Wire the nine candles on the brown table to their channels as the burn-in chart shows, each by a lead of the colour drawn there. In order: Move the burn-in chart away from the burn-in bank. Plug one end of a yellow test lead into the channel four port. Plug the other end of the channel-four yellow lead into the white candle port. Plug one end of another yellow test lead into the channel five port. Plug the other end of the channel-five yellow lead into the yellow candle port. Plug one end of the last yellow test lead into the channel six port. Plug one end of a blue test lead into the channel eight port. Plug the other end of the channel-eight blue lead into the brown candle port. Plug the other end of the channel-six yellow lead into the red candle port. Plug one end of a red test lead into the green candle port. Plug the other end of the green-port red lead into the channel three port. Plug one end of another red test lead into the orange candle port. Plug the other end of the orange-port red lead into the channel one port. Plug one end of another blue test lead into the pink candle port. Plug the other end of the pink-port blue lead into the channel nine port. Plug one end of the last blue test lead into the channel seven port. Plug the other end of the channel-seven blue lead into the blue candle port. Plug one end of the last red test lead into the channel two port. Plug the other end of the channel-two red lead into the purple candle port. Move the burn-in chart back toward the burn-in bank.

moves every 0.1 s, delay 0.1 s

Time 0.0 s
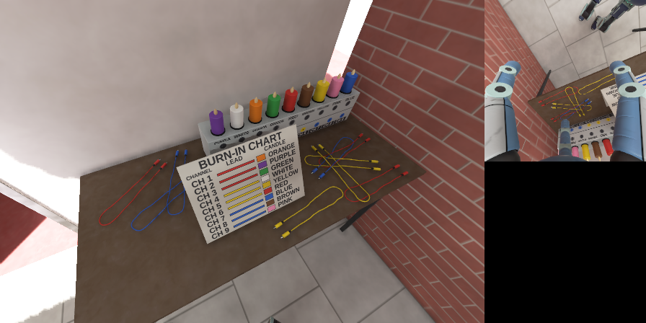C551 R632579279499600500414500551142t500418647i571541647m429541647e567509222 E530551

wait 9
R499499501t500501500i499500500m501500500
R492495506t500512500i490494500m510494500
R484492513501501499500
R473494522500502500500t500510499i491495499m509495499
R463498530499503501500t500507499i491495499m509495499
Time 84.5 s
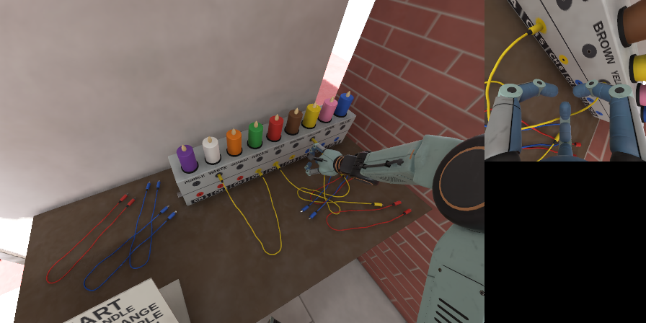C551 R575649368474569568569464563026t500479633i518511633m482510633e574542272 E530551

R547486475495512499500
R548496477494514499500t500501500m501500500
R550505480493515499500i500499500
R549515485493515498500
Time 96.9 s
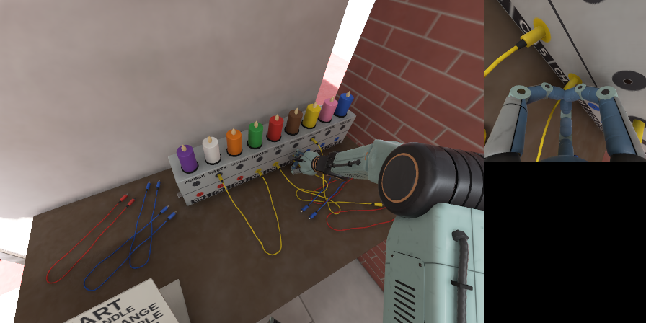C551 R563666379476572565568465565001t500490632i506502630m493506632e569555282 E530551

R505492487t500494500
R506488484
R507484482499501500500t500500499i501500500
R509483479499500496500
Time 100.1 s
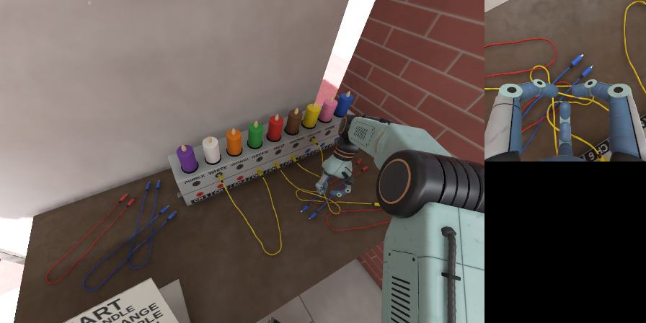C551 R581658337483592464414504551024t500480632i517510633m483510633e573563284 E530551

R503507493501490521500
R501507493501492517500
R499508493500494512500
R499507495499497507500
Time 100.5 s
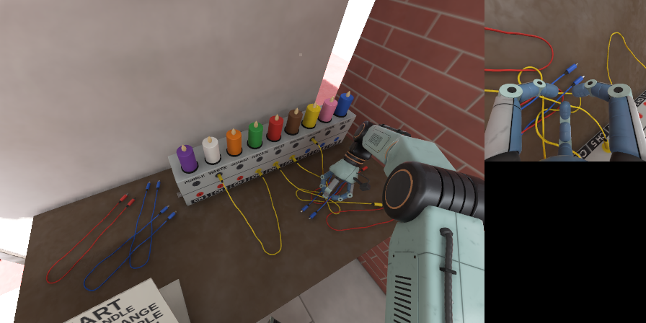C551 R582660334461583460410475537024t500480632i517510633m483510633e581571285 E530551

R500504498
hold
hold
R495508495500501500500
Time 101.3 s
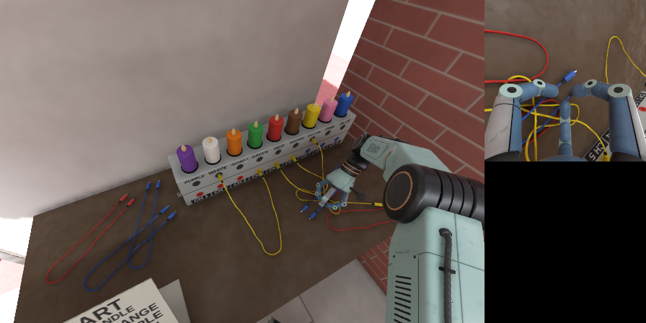C551 R578667330456580459412470537024t500480632i517510633m483510633e581572285 E530551

R489517491500503500500
R492513494500502500500
R495509495
R497506497
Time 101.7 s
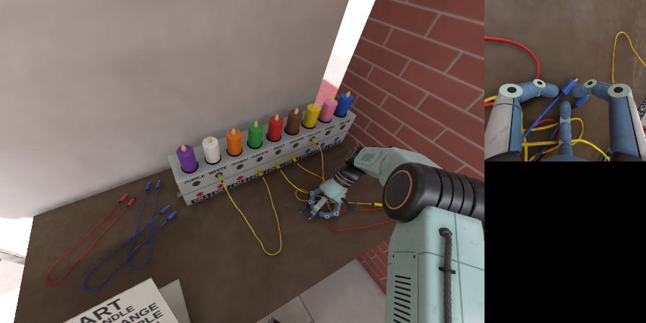C551 R573676325453580462414470542023t500480632i517510633m483510632e580571285 E530551

Rt500500501
hold
hold
Rt500505501i496498500m503497501
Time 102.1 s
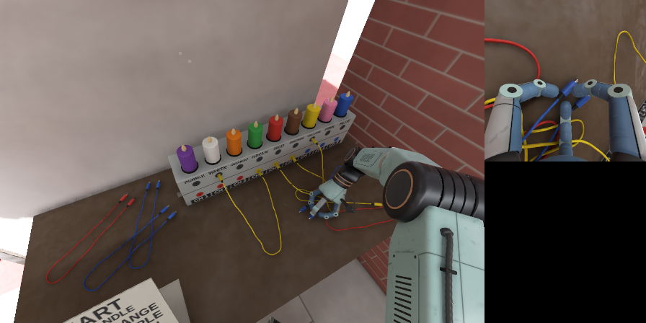C551 R572676325454581462414470542023t500480632i517510633m484510632e580570285 E530551

hold
Rt500505500i496498500m503497500
Rt500504500i496498500m504497500
Rt500504500i496498500m504497500
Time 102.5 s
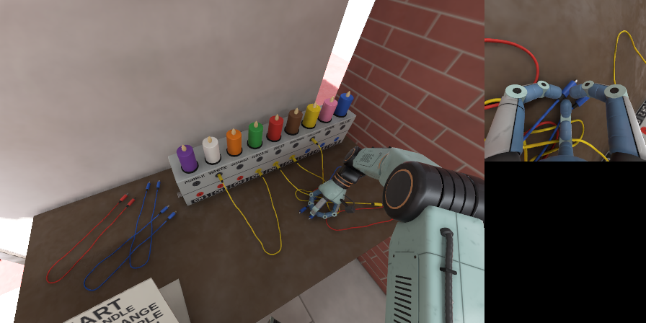C551 R572676325454580463414470542014t500485632i513508633m487509632e580570285 E530551

Rt500504500i496497500m503497500
Rt500504500i496497500m503496500
Rt500503498i495497497m504495497
R499502498t500504497i494497496m505495496
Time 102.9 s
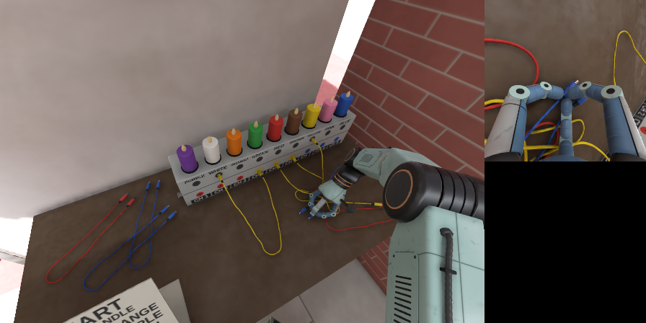C551 R572676325454580463414470542009t500488633i511506633m489508634e580571285 E530551

R499499498
R499495499t500505497m506494496
R500491499i497498499
R500486500i497498499m505495496
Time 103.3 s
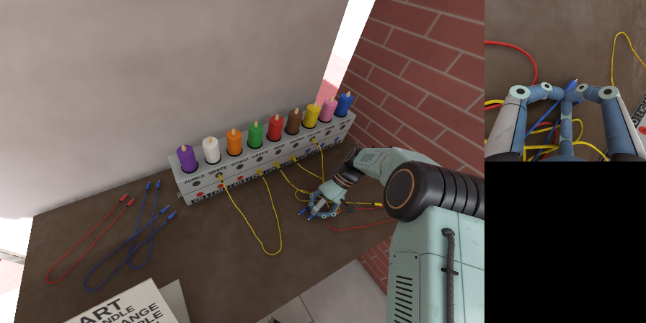C551 R572675325453580462414470542002t500490632i506504630m491506632e580570285 E530551

R500483500t500505497i497498498m506495495
R500483500i496498498m507495495
R500483500t500506496i495497497m507494494
R500487500t500507496m508494494
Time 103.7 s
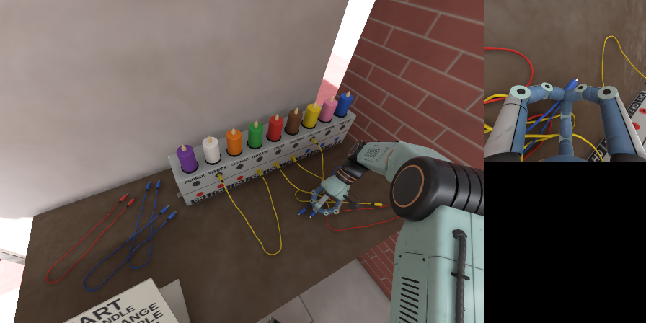C551 R572669325453580462414470542001t500490632i505503630m492506632e580565283 E530551

Rt500507495i494497496m509493493
hold
Rt500509494i493496494m511492491
hold
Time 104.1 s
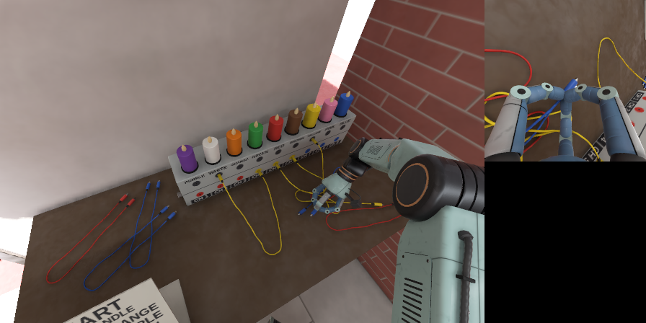C551 R572665325453580462414470542001t500490633i505503630m492506633e579563283 E530551

R500493500i491495494m512492490
R501482501t500510493i491494493m513491489
R503469503500503500500
R505458507500507501500t500511492i489494492m514490488
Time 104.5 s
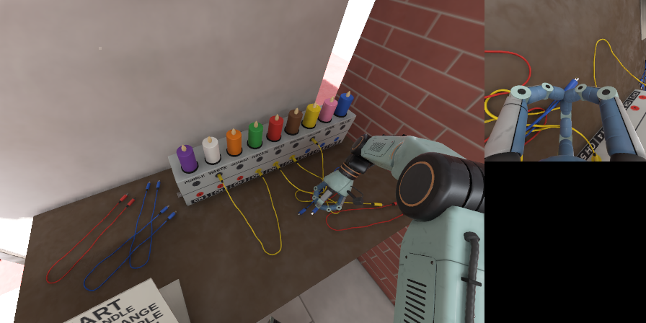C551 R572660325453580462414470542001t500491633i505503630m492506633e579561282 E530551

R510456514500513501500t500512492i489493491m515490487
R515460522500521502500t500513491i488493490m516490486
R518470526501526503500t500513490i487492489m516489485
R519481527501527503500t500514489m517488484
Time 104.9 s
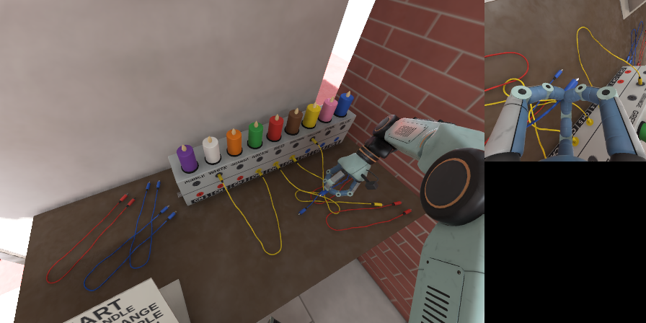C551 R577642333444579475428468562001t500491633i505503630m492507633e582554277 E530551

R519490528501527503500i486491488m518488483
R519496528501528503500i485491487
R518500528501528503500t500515488i485491486m519487481
R518502528501528503500t500516488i484490486m520487481
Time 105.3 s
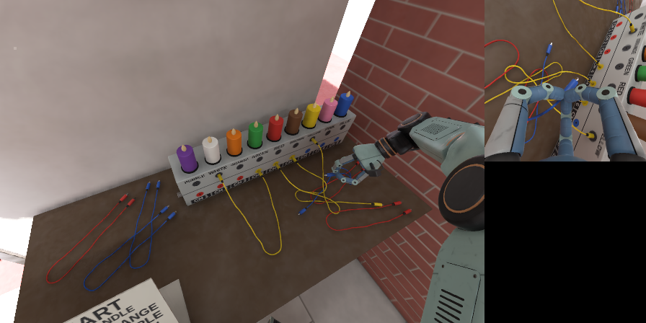C551 R585638346436577501460466585001t500491633i504503630m492506634e588555275 E530551

R518505529501528502500
R518508530501528502500t500517486i483490484m521486479
R517510530501528502500i482489483m522486478
R517512530501528502500t500518485i482489482m522485477
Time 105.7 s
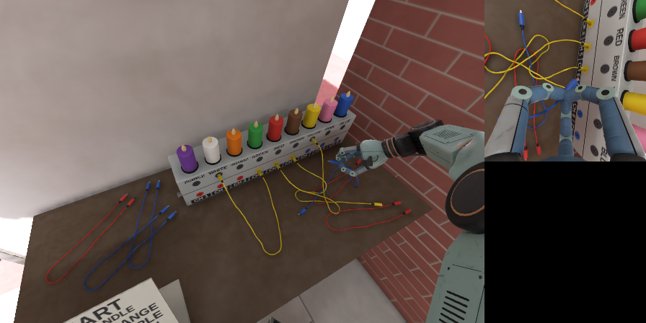C551 R593640359439575527499465594000t500491634i504503631m492506634e591557274 E530551

R517515531501528502500
R516518532501528502500
R514523534502528502500
R513528536502528502500
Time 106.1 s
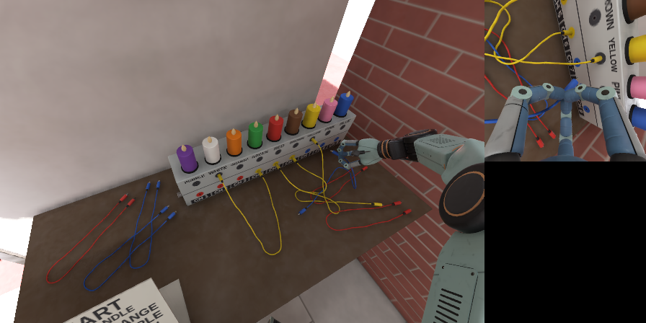C551 R600647374453573550537465586000t500491634i504503631m492506634e592560275 E530551

R510532537501525501500
R504534534501518500500
R499531528501511500500
R496525520
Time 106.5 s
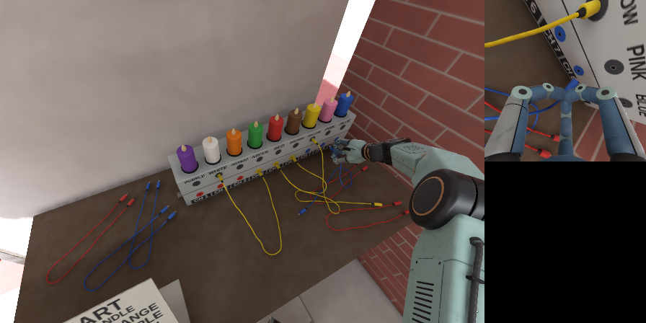C551 R604660389469571563563466570000t500491634i504503631m492506634e590571281 E530551

R497516511501502499500
R498508504t500517486i483490484m521486479
Rt500514490i487492489m517488484
hold
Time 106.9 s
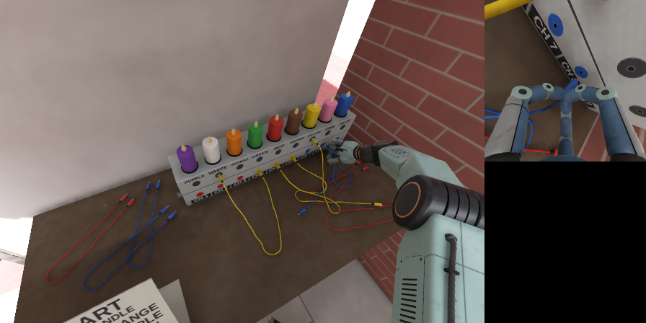C551 R603666393471571564565465568000t500491634i504503631m492506634e589579284 E530551

Rt500514489
R498501503499500500500i486491488
R496501506497500499500
R495501508497500498500
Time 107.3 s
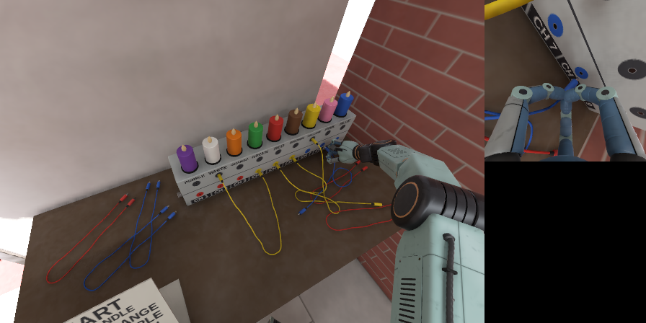C551 R603666394471572564565466568000t500491634i504503631m492506634e589580284 E530551

R497499507
R498500505
R498500505
R497500506t500515488i485491487m519488482
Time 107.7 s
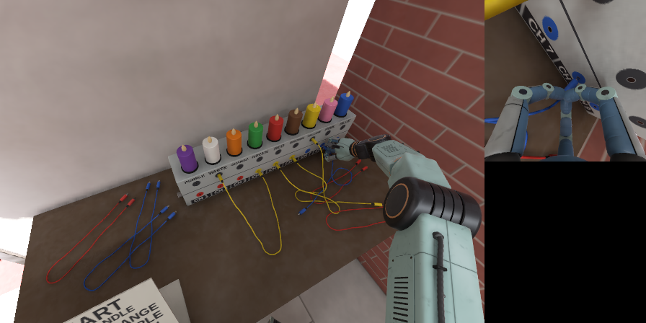C551 R601666397473573562564466569000t500491634i504503631m492506634e587583286 E530551

R496500507
R495500508t500517487i484490485m520487480
R494500510t500518485i482489482m522486477
R494500510t500519484i481488481m523485476
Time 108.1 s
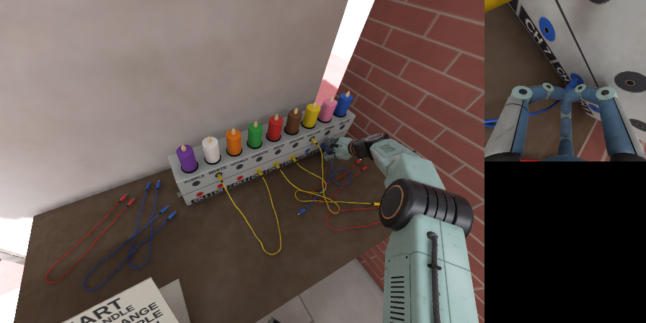C551 R601666399473574562564466569000t500491634i504503631m492506634e587585287 E530551

hold
R497500505
R499500502
R500500500
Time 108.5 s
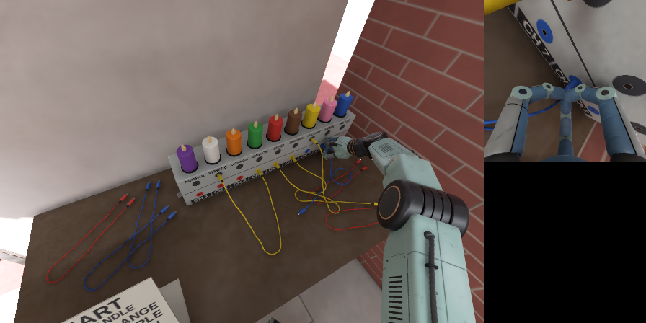C551 R600666399473574562564466569000t500491634i504503631m492506634e586586287 E530551

R500501498
R500501498
Rt500516487i485490486m520487481
hold
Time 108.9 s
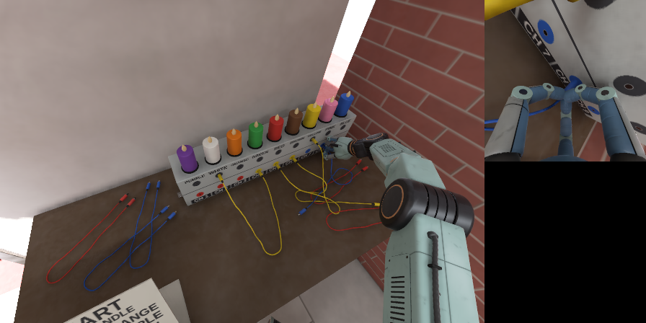C551 R601666398473573562564466569000t500491634i504503631m492506634e587585286 E530551

Rt500517485i483489483m522486478
Rt500519484i481488481m523485476
Rt500516485i483490483m521486478
R500500500t500506492i494496493m510492488
R501500499t500494498i508504500m496500496
R503499495t500489500i513507502m491504498
R505496490t500488501m489505500
R506492487t500493500m493504501
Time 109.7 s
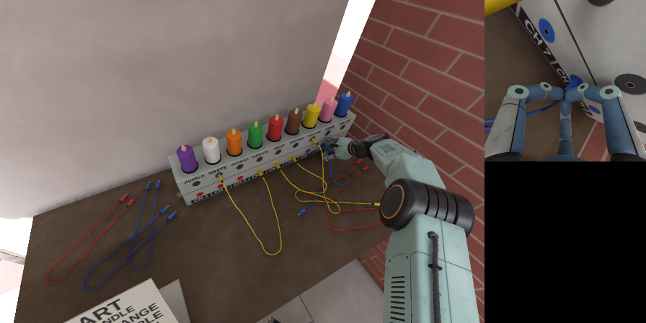C551 R601666398473573562564466569009t500486632i510506631m489507631e587584286 E530551

R506487486t500499500m498501501
R505481485t500501500
R504476479500498500500
R502472469499493499500
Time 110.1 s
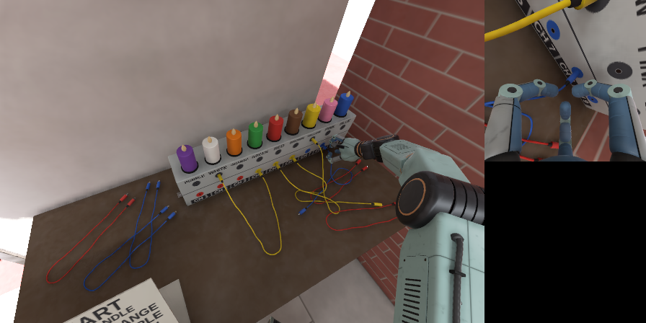C551 R603660392473573563564465568024t500480633i517510633m483510633e588574283 E530551

R500473461499487499500
R497479457499479499500
R493487459499473499500
R491492464498472499500
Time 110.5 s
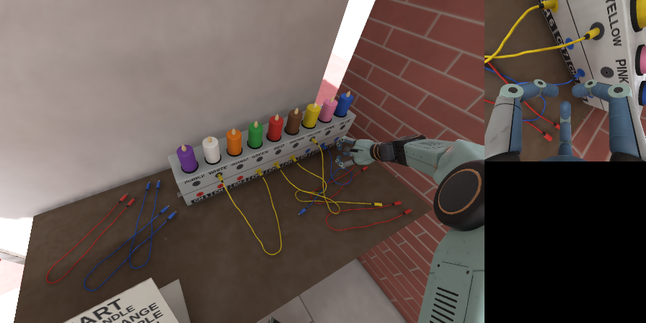C551 R603649376463574557550464579023t500480633i517510633m483510633e591558275 E530551

R490496469498472498500
R489499473499471498500
R488501475499471499500
R487502476498471499500
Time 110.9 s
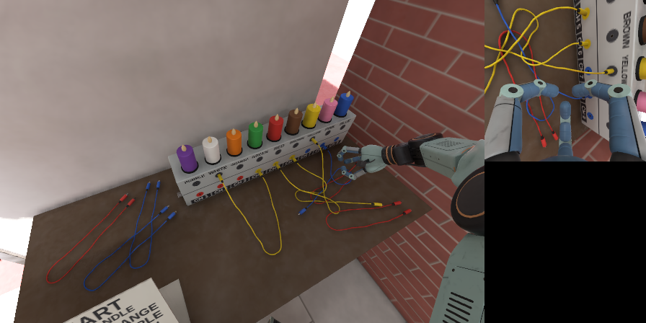C551 R599647363448575540518464592023t500480633i517510633m483510633e593557273 E530551

R486503478498472498500
R485505480499472498500
R484506482499472499500
R484507484499472499500
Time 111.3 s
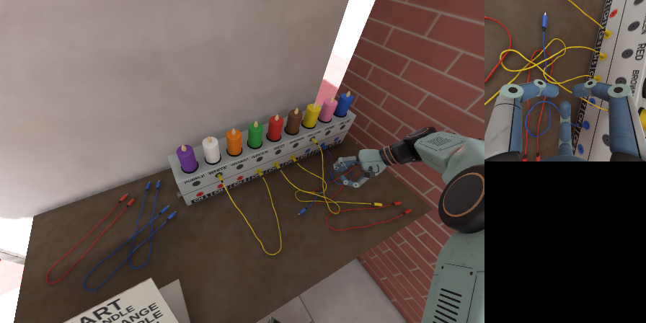C551 R592648351437577512474465590023t500480633i517510633m483510633e592562276 E530551

R483508485499472498500
R481509486499472498500
R480510487499473498500
R480512489499473498500
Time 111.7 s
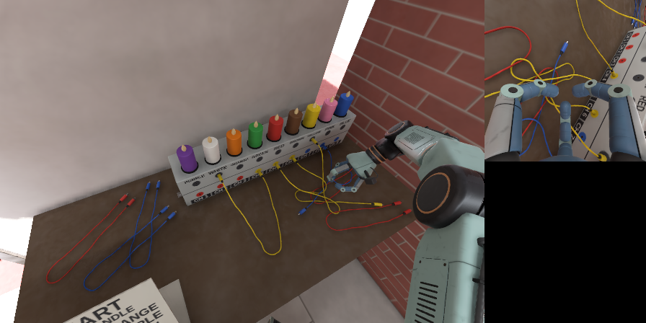C551 R585651343440579485439467572023t500480633i517510633m483510633e588568281 E530551

R479513491499474498500
R479515493499477498500
R482516494499482499500
R485516495500489500500
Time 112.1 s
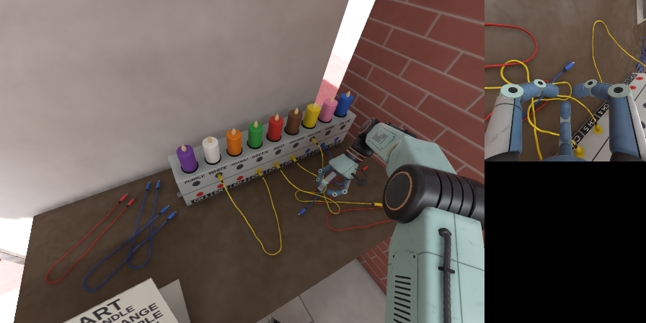C551 R576657338452580463415469544023t500480633i517510633m483510633e580573286 E530551

R490513496500495500500
hold
R500501500
hold
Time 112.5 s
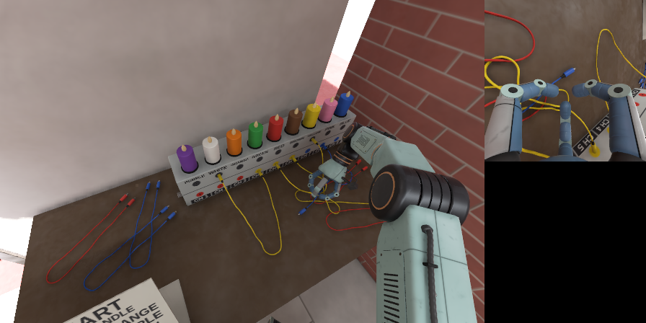C551 R572662337456580458411470535023t500480633i517510633m483510633e577575288 E530551

hold
R496508495500502500500
R491516491500504500500
R487521488500506500500
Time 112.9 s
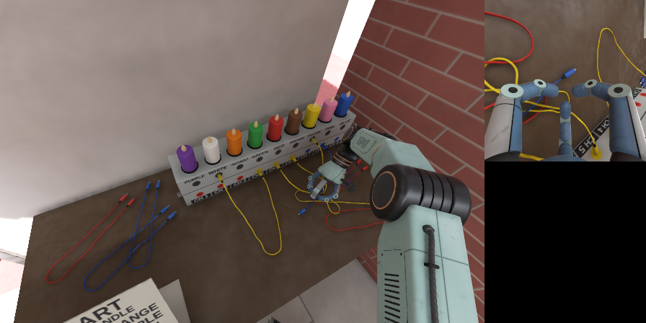C551 R571664335456580459412470536023t500480633i517510633m483510633e577575287 E530551

R485524486500507500500
R487522488500506499500
R490517491500504500500
R493512494500502500500
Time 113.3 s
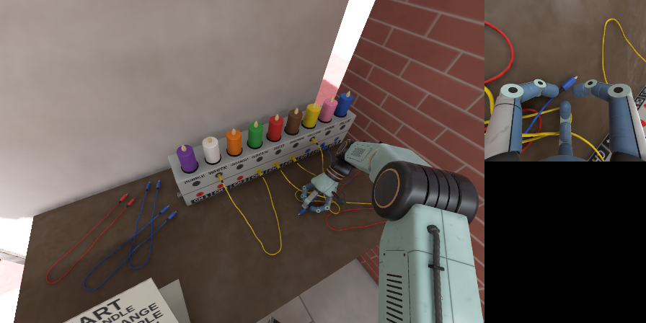C551 R565674330453580463415470544023t500480633i517510633m483510633e576572287 E530551

R495509496
hold
R497504498
hold
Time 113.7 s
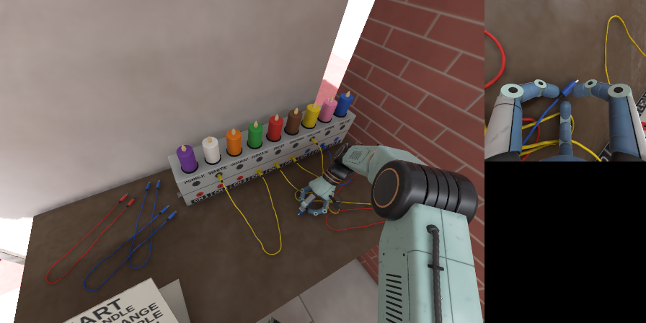C551 R564676329453580464416471545023t500481632i517510633m483510632e576571287 E530551

R498504499t500499501
R498504499500500501500t500504501i496497500m503497501
hold
Rt500505500i495497500m504497500
Rt500504500i495498500m504497500
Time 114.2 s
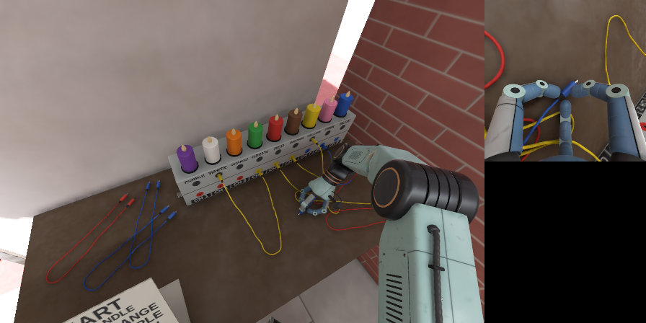C551 R563676329453580464416471545017t500484633i515508633m486509633e576571287 E530551

R499503499t500504500i495498500m504497500
Rt500504500i495497500m504497500
Rt500499500i499499499m500499500
Rt500504497i494496495m505496496
